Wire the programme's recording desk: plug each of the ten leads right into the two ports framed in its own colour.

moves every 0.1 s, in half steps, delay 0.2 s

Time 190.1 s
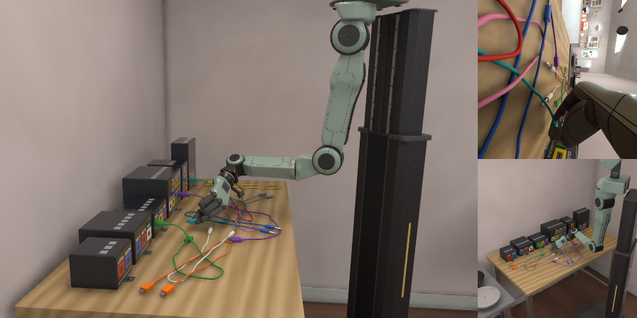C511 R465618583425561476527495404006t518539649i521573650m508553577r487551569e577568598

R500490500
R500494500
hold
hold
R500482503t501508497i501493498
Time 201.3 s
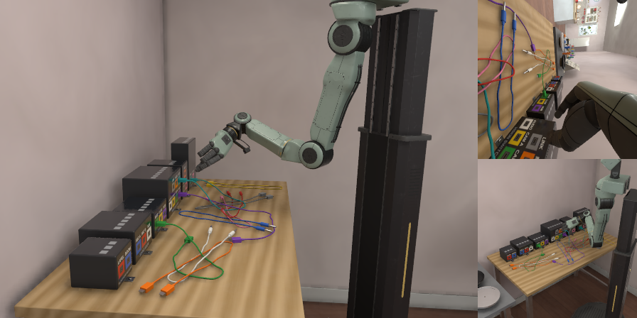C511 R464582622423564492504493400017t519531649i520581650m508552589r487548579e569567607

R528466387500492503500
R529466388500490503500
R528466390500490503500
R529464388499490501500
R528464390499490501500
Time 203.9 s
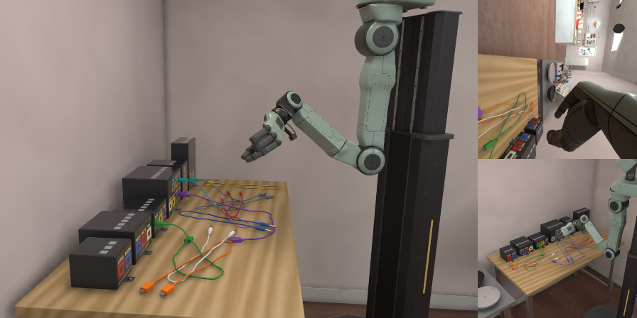C511 R507559558423561480522496403017t519531649i520581650m508552590r487548579e612569602

hold
hold
hold
hold
hold
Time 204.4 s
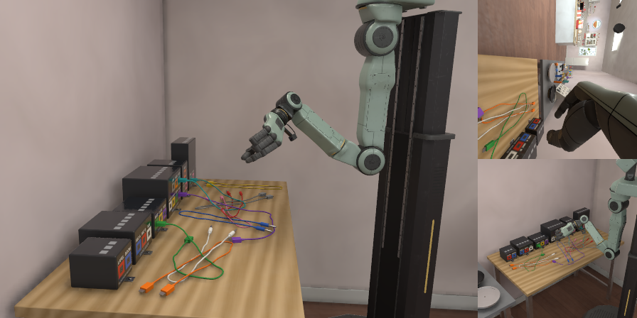C511 R507560558423561480522496403017t519531649i520581650m508552590r487548579e612569602

hold
R500506500e500506500
R501516501e500516500
R500528500e500528500
R500538500e500536500
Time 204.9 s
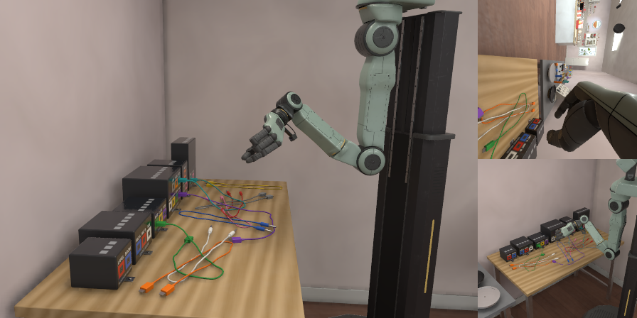C511 R507560557423561480522496403017t519531649i520581650m508552590r487548579e612569602

R500546500e504540501
R500548500e506540500
R500542500e503540500
R500538500e500540500
R500538500e500540500
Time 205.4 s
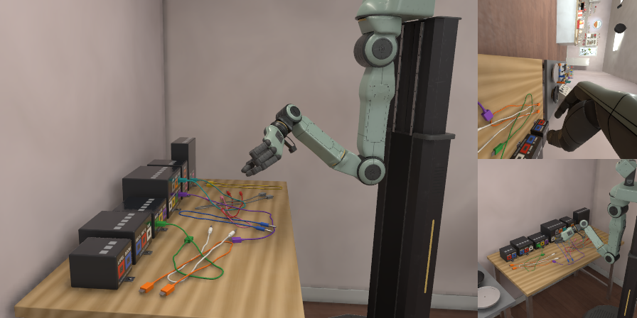C511 R507573558423561480522496403017t519531649i520581650m508552590r487548579e613581602

R500540500e500540500
R500540500e500540500
R500538500e499540499
R500538500e500540500
R500540500e500540500
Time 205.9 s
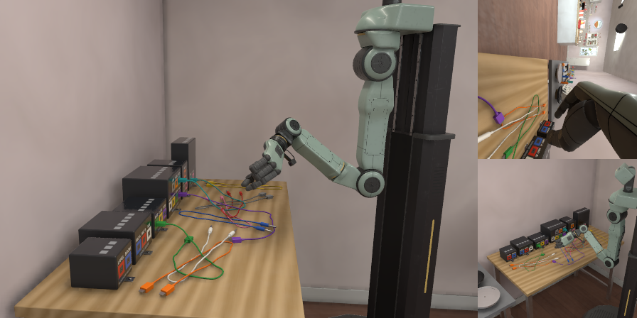C511 R507583558423561480522496403017t519531649i520581650m508552590r487548579e614590602

R500540500e500540500
R500538500e497540500
R500538500e497540500
R500540500e500540500
R500540500e500540500
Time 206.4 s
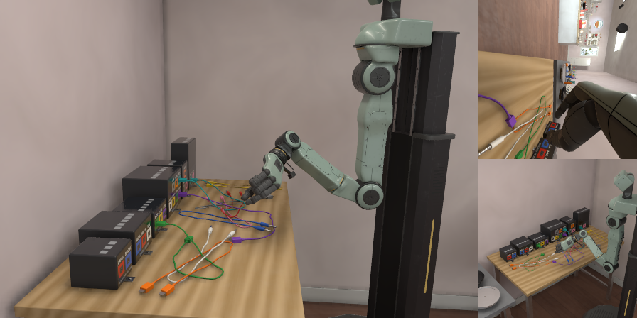C511 R507595558423561480522496403017t519531649i520581650m508552590r487548579e613604602

R500538500e500540500
R500532500e494540500
R500522500e492536500
R500510500e494518500
hold
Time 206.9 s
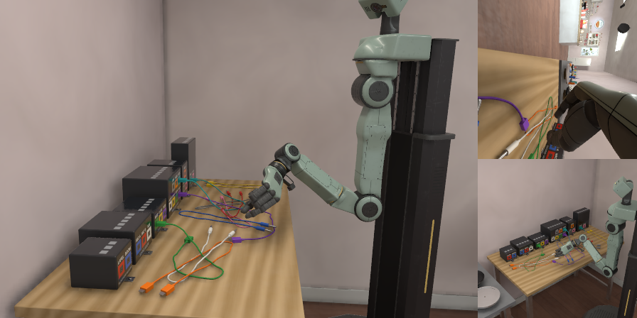C511 R507604558423561480522496403017t519531649i520581650m508552590r487548579e613613602

hold
hold
hold
R497522497t500501500
R496542496t501506499i501496499m500500499
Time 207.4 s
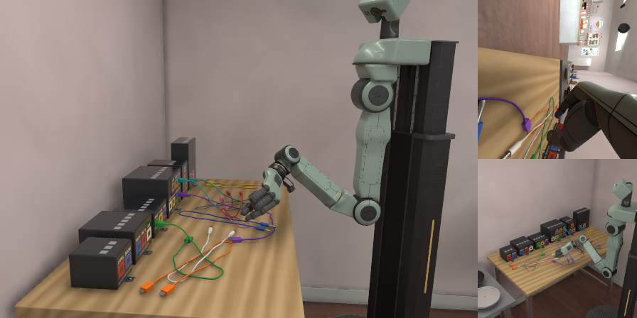C511 R507605558423561480522496403017t519531649i520581650m508552590r487548579e612615602

R496542496t500501500i500499500m499500500
R497532497t500505499i500496499m500500499
R499518499t500498500i500501500m500500501
R500506500
Ri500502501
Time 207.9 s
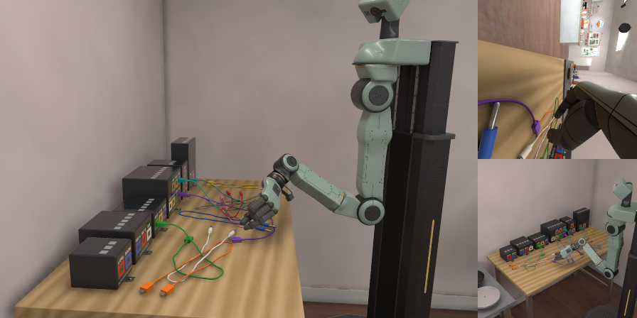C511 R506614557423561480522496403013t520534648i521579650m508552589r487548579e616615602

hold
hold
R497510500500500497500
R493522501
R490530501500502500500
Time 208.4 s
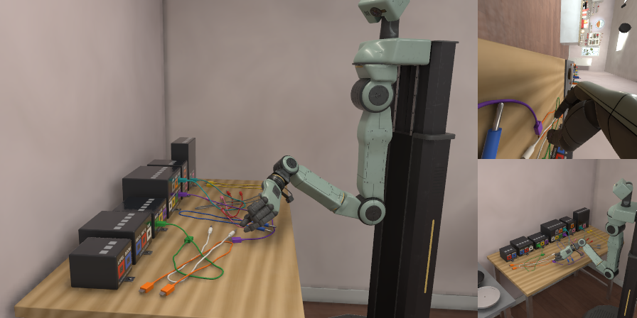C511 R506615557423561480522496403015t519533648i521580650m508552590r487548579e617615602

R490532501
R494530503500502500500
R499526501
R500520500
R500514500
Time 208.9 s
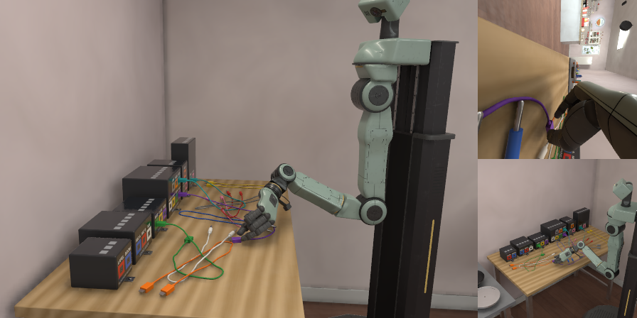C511 R504623557424562481521495402015t520533648i521580650m508552590r487548579e618615602

R500508500
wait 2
Rt502503501i500496500
R499502499t502504501i500495500
R499500499t502505500i500494500
R497498500t502507500i501494500
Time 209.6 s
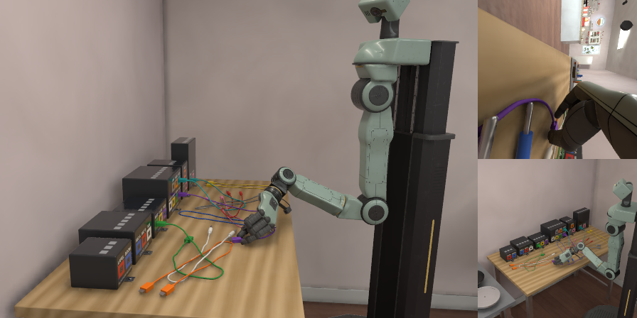C511 R504625557423562481521496402014t518533648i521580650m508552590r487548579e619615602

R500494500t502507500i501494500
R500488500t501502500i501494500
R500484500t501504498i501494498m500500499
R500480500t501510496i501490496m500500496r500501497
R500476500t502516495i502487495r500500496
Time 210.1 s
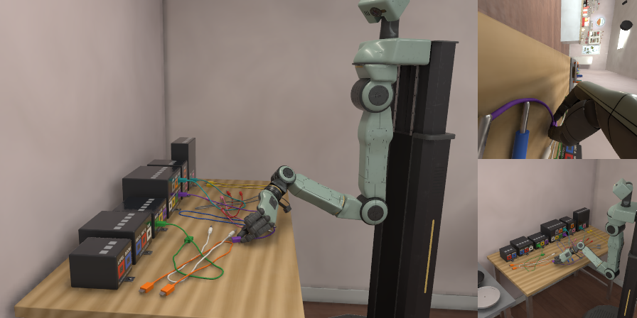C511 R504623557424562481521496402006t519538650i521573651m508552590r487548579e618615602

R500474500m500500496
R500476500m500500496r500500497
R500478500i501492497m500500496r500500497
R497484500m500500496r500500497
R500490500t499492503i498507503m500500507r500500506
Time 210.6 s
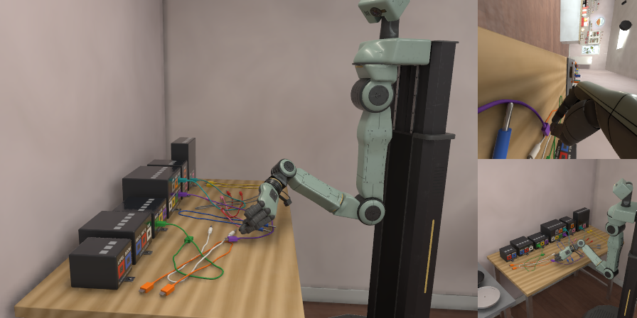C511 R504617557424562481521496402000t520548646i523563647m508553584r487549575e615615602

R500494500t499496503i499504503
R500498500t499499502i499502502
Rt500504500i500496500
Rt500506500i500495500
Ri500496500
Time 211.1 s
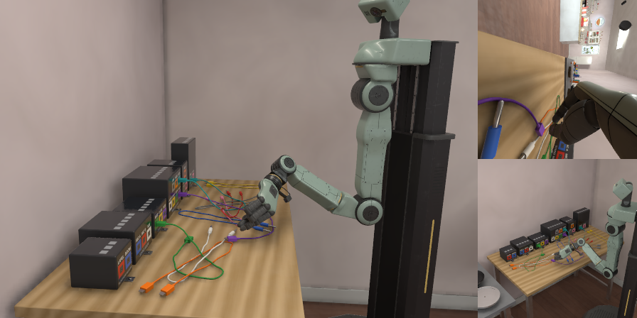C511 R503614557424562481521496402000t519544649i522568650m508552590r487548580e614615602

Rt501505498i501495498m500500499r500500499
Rt501509497i501491497m500500497r500500497
Rt501503498i501497498r500500498
Rt500493500i499507500m500499500r500499500
Rt500485500i498515500m500500502r500500502
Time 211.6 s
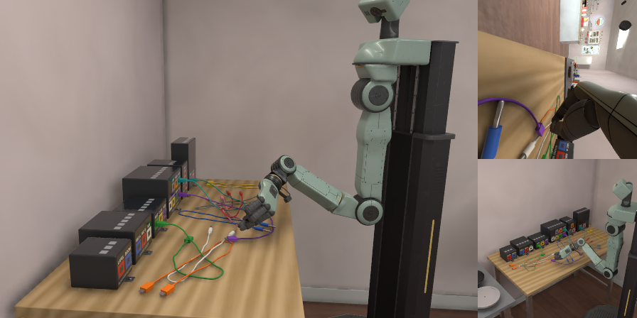C511 R503615557424562481521495402000t519549648i522563650m508553589r487549579e614615602

Rt500485501i498515501
Ri499510500
hold
hold
hold
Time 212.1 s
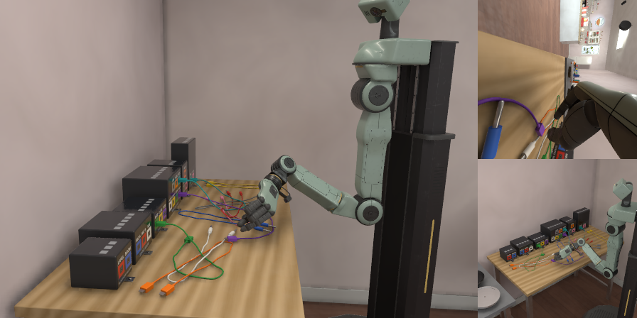C511 R504615557424562481521495402013t519534649i521578650m508553589r487549579e614615602

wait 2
R494508500500498500500
R487518501500494500500
R483526503500492500500
R482530504500492500500
R486530503500494500500
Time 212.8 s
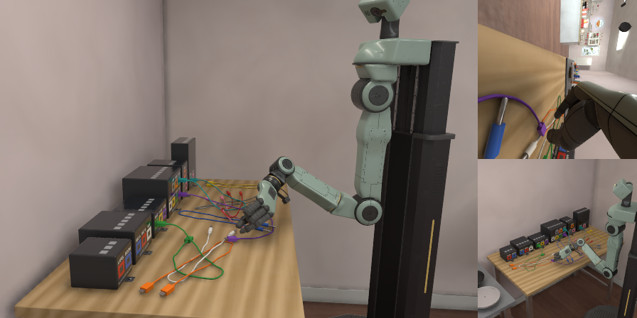C511 R502616557424562479523495403015t519533649i521579650m508553589r487549580e613615602

R493528501
R497520500
R500514500
R500508500
R500504500
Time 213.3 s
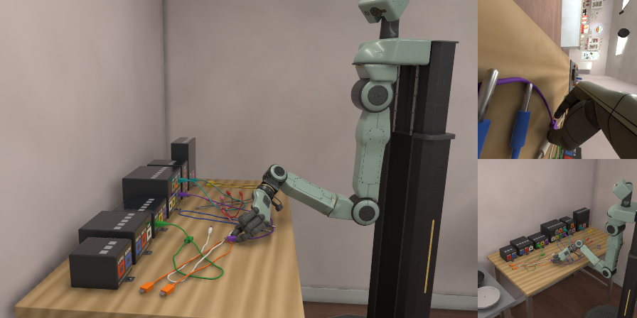C511 R499624557425562476527495404015t519533649i521579650m508553589r487549580e612615602

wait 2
Rt502503500
Rt502507500i500496500
hold
R500502500500498500500t502506500i500496500
Rt502506500i501496500
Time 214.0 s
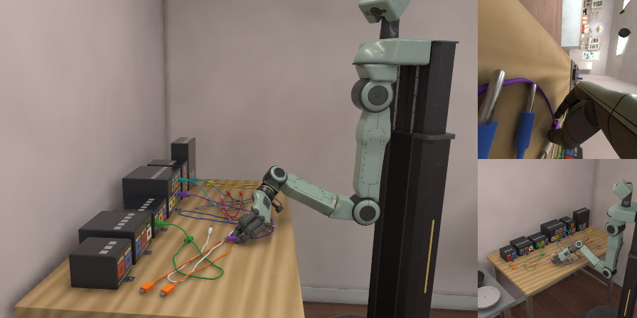C511 R499625558425562477527496404010t518536649i521578650m508553589r487549580e612615602

Rt502506500i501495500
Rt502503499i501498499
Rt502508497i501492497m500500498r500500498
Rt503513496i502487496m500500496r500500496
Rt502514496i502486496
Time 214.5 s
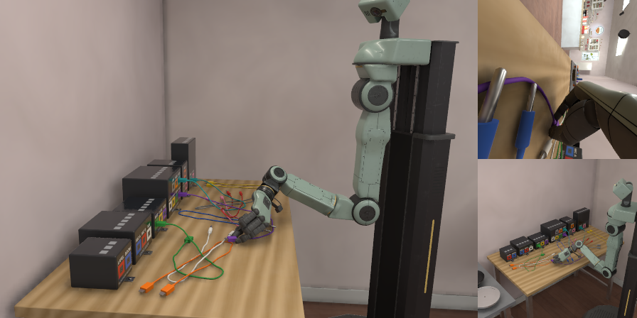C511 R499625558425561476528496404006t518540649i521576650m508553589r487549580e612615602

Rm500500496r500500496
R500500500m500500496r500500497
R500498500m500500496r500500497
R500494500t502511497i502488497m500500496r500501497
R500488500t502507498i501493498m500500496r500501497
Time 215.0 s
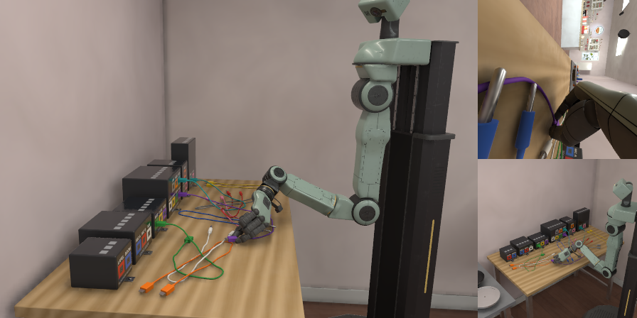C511 R499625557425562476527496404004t518541649i521575650m508553583r487549574e612615602

R500484500t502506499i501494499r500501497
R500480500m500501497r500501498
R500476500t501506498r500501498
R500474500m500500499r500501499
R500476500
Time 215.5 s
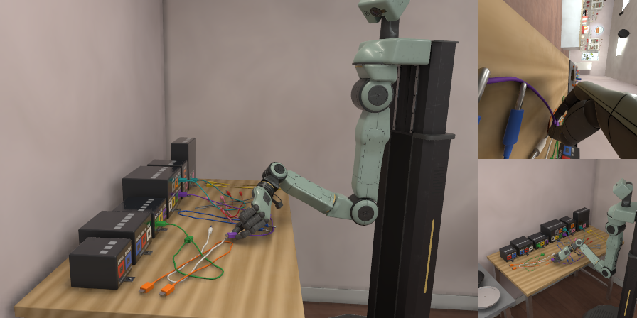C511 R499621558425562476527496404005t519540649i521575650m508554578r487550569e610615602

R499478499
R499484499
R500490500
R500494500
hold
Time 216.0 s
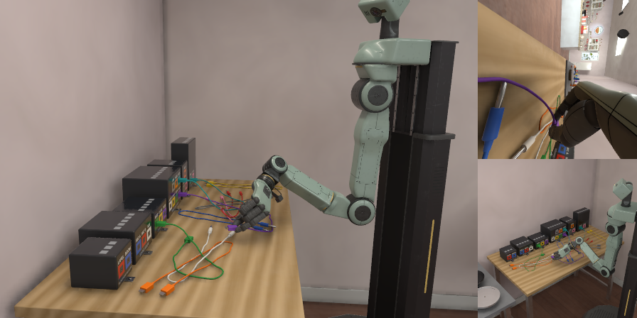C511 R499615557425562476527496404005t519540649i521575650m508554577r487551569e608615602

hold
R501482501
R503462503500502500500t501509498i501492497
R507444510i501491497m500500499
R514430517500504500500t501510497r500501499
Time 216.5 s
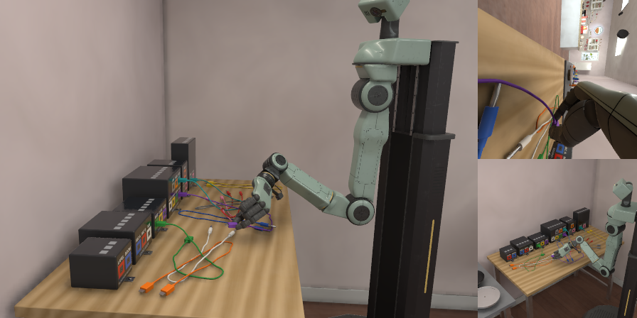C511 R499610558425562476527496404005t519540649i521574650m508554577r487551569e606615602

R518418527500506497500t501511497i501490497
R518410535500508497500t502513497i502488497
R509410545500510497500t502515496i502486496
R494416554501512496500t502517495i502484495m500501499
R469438562501514496500t503518494i503482494
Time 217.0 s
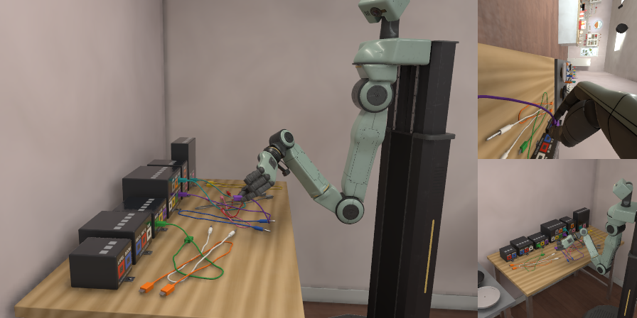C511 R503588566424563481521495402004t518541649i521574650m508554576r486552568e594613603

R446464565500514494500t503520493i503480493
R429500557500514494500
R421532545501512496500t503517495i503482494
R421552531501510499500t503519494i503480493
R422562524501510499500i503480493
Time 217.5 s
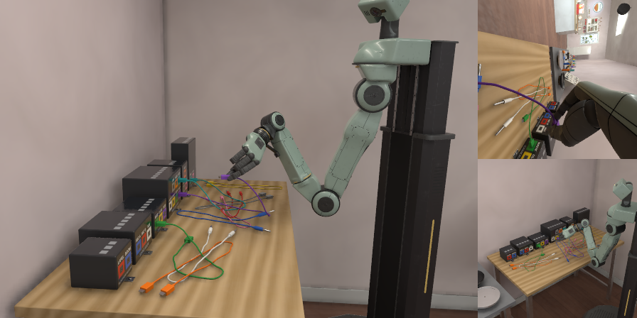C511 R491581581426566490509495401004t518541648i521574650m508554576r486552568e579609608

R425568521501510499500
R425570519501510499500t503520493
R428574516500508500500
R431576513500506500500
R435570511500506500500
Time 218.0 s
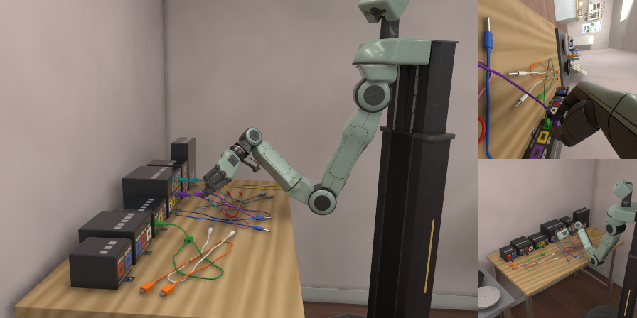C511 R469599588427568496501495400004t518541648i521574650m508554576r486552568e576608609

R438560509
R443544506501502501500
R451528504
R463514503
R476508501
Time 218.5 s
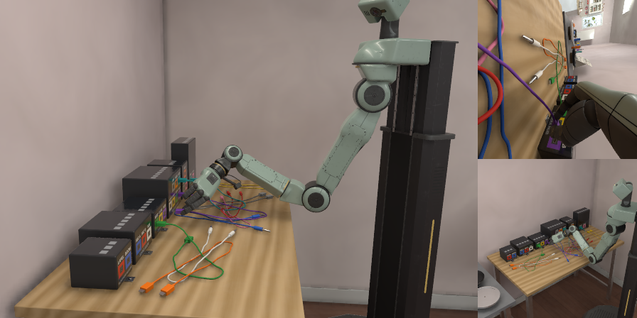C511 R452615591427569499497495400004t518541648i521574650m508554576r486552568e570606609

R489504500t503516495i503483494
Rt503510497i502489496r500500499
Rt502508498i501491498
hold
hold
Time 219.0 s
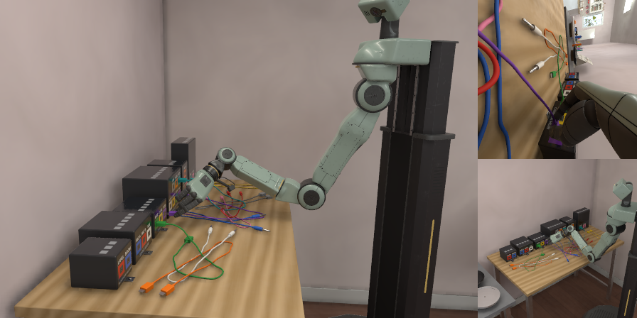C511 R447616591427568499497495400005t519541649i521574650m508554576r486552567e566604610

R496500501500506497500t502511497i502489497r500500501
R490500501499508496500t502513496i502488496
R490500501500506497500t502514496i502487496
R493500501i502487496
R494500500
